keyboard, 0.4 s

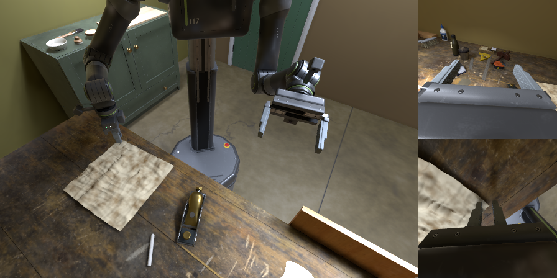R -334 597 544, 0 100 -2, -28 2 96, 20. L 181 328 302, -35 18 -92, -93 0 36, 110. Camera 618, 2 74 67, 100 -2 0

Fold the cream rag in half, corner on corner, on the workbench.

R> f10 w1 L> w1
